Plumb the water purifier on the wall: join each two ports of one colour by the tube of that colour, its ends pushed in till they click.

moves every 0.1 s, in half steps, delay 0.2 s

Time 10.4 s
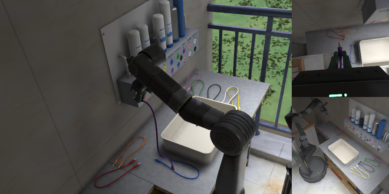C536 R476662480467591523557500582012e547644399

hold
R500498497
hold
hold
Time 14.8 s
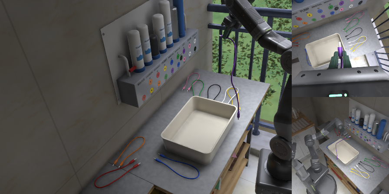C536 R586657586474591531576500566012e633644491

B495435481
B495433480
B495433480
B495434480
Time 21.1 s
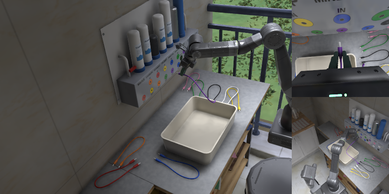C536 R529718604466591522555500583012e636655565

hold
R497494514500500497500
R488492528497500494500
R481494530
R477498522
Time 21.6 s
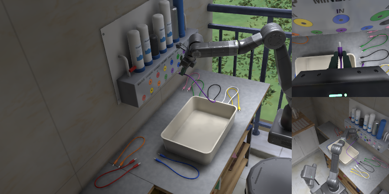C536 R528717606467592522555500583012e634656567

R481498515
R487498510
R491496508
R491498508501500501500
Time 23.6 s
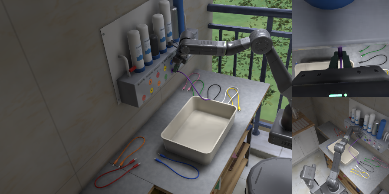C536 R519717614469593521555500584012e623663571

R510500496500500500500
R510500496
hold
hold
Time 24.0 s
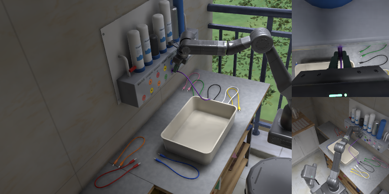C536 R519717614467592521555500583012e625661570

R507500499500500497516
R503500500
hold
R503498500
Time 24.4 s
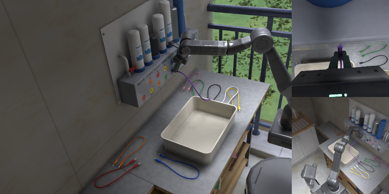C536 R519717614468592522555500584023e625661570

hold
hold
hold
hold
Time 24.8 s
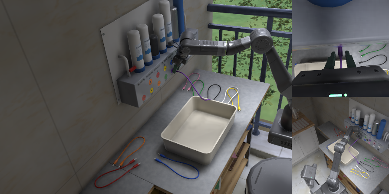C536 R519717614468592521555499583028e625661570

R520466495496504499500
R544440493492510497500
R579462509476524493500
R603510528462540487500
R604552541459548484500
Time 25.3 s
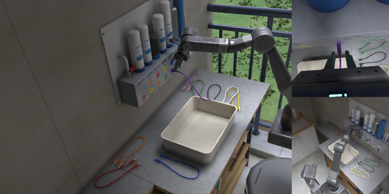C536 R526710613471594518560503580028e630658571

R594580542461548483500
R584594540461548483500
R580598539461546483500
R576600538462546481500
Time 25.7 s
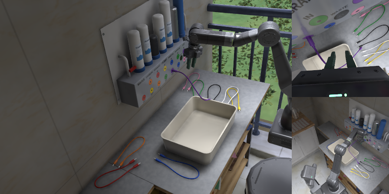C536 R547723621485599496585515551028e636656579

R572602533462546478500
R569604530463546477500
R569604528466546477500
R566602522469544474500
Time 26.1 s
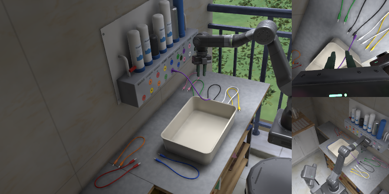C536 R563746629493595470598511513028e634661591

R558598513472540474500
R541590499479530481500
R523576486489518489500
R512558480496508493500
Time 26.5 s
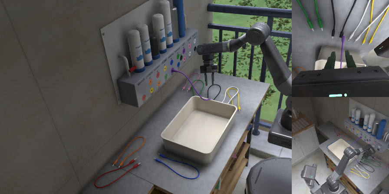C536 R576768633497587450598492481028e629669603

R506540480
R503520489
hold
hold
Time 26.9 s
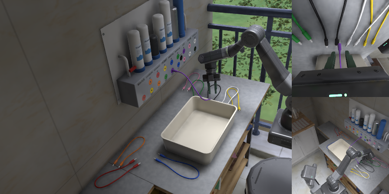C536 R578780629498585447596487475028e626671605

hold
hold
R499498499
hold
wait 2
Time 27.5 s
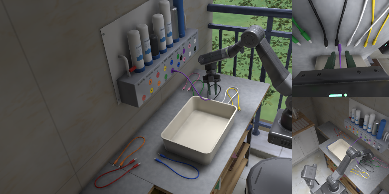C536 R578780629498585447596487476028e626671605

R497522480511502492500
R495546463523502486500
R495548463517500489500
R500538477
R503526489
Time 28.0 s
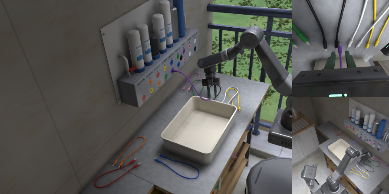C536 R577787624503590456595483473028e622672600

R503516492
R501508493
R501504496
hold
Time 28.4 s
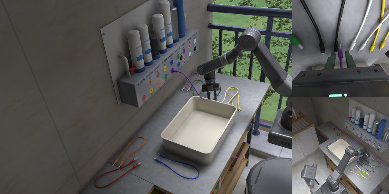C536 R577792622504590457595483473028e620673600

hold
hold
R501498499501502501472
hold
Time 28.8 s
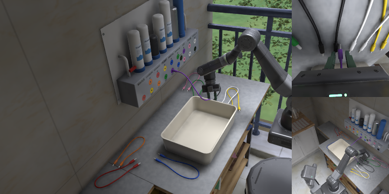C536 R577793622504590457595483473028e620673600

R501498499500500500500
hold
hold
hold
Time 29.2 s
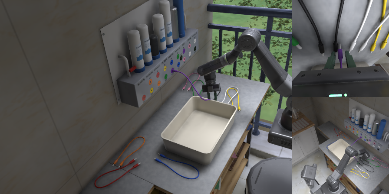C536 R577793621504590457595483473013e621673600

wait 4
R500472500
R499442501501498501500
R497414503504492507500
R496396504508484511500
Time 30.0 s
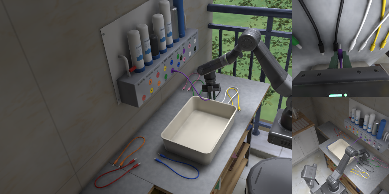C536 R577789622504590457595483473012e623670598

R491386508515472519500
R486384511521460527500
R484382513527452530500
R486382511531450531500
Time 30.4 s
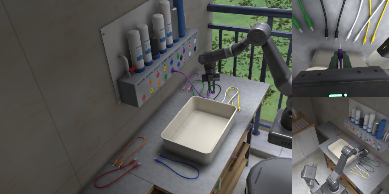C536 R575766623499594466599496488012e635659589

R484382510535450530500
R483382511538448527500
R479382513541446524500
R473382512542446523500
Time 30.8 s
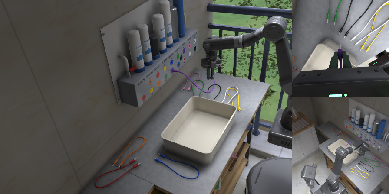C536 R571739626486598488594517528012e650651578

R469382514546448522500
R463386517548450520500
R450408526544460516500
R437438536538472513500
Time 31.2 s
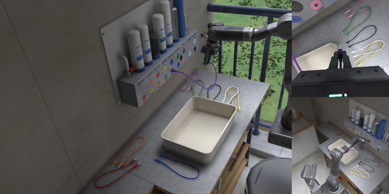C536 R565713629470595512571514569012e659647570

R436476540525484509500
R446504536513492504500
R460514528
R473512518
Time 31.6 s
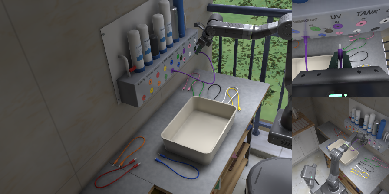C536 R552703637459587527556500583012e653649573

R489504508
hold
hold
hold
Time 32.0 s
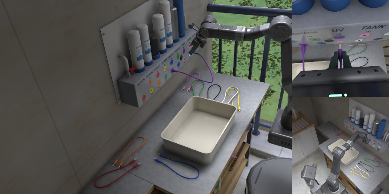C536 R546705641459587528556500583012e649651575

hold
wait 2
R504500499
hold
hold
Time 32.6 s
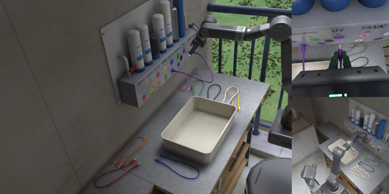C536 R547705641459587528556500583012e649651575

hold
R490498507
R480496514
R480498514501498501500
R487498510
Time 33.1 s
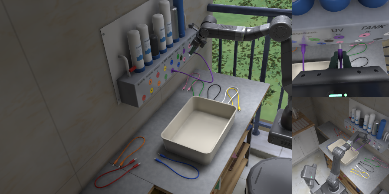C536 R545705642459587528556500583012e646652576

R491498508
R490498507
R490498507
R490498507500500503500
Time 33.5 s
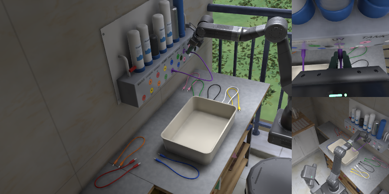C536 R542705644458586528555500584012e643653577

R490498507
hold
hold
R489498508503500503500
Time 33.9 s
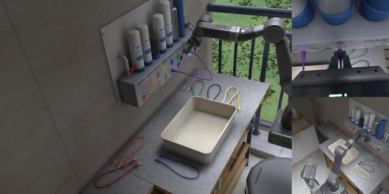C536 R540705645458586527555500584012e642654578

R480498514504500504500
R476496518504500507500
R472496520
R474496520506500509500
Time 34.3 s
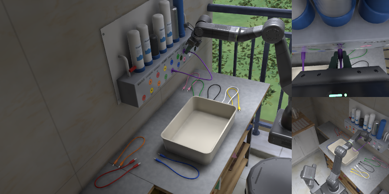C536 R540705646458586528555500584012e640655579

hold
hold
R493496507501500504500
R506498497500500500500
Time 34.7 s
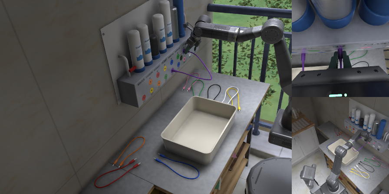C536 R539705646458586528555500584012e640655579

R509498494
R510498496
R510498496
hold
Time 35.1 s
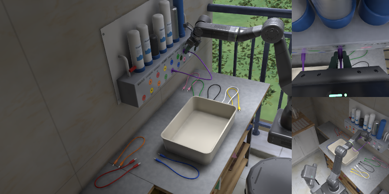C536 R539705646457586528555500584012e641654578

hold
hold
R506498497499500499516
R504498499
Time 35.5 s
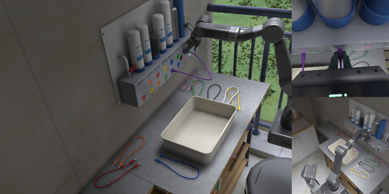C536 R539705646457586528555500584012e642654578

hold
R504498499
hold
hold
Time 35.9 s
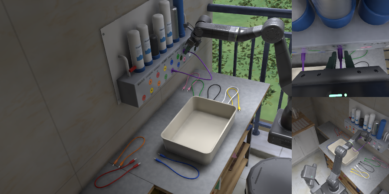C536 R539705646457586528555500584028e641654578

hold
hold
R513468482501500499500
R523444458503500497500
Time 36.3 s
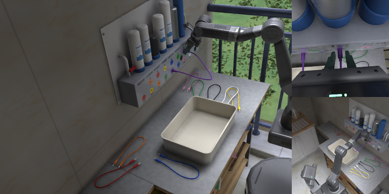C536 R539705646458586528555500584028e641654579

R518448424507500496500
R500474397513498493500
R478502384513496493500
R466524385511496494500
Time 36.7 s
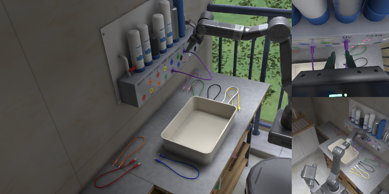C536 R542696634460586531555495584028e646651574

R461540389507496496500
R461546389501496496500
R461550392497496497500
R460554394497496497500
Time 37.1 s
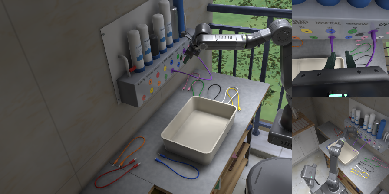C536 R533704606463586536551486585028e644651563

R460556394497496497500
R459556395
R459556398497498500500
R459558398496498501500
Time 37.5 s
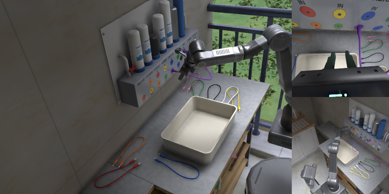C536 R523716582464587534549487586028e635655556

R459558398
R459556398499498501500
R459558398500498503500
R457558399499498504500
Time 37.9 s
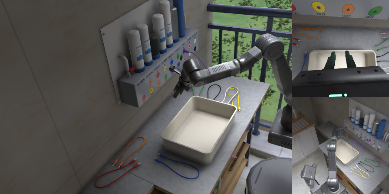C536 R513730559464587533549488587028e624662546

R459560401497498506500
R460564402
R459566403496502504500
R460570405496506504500
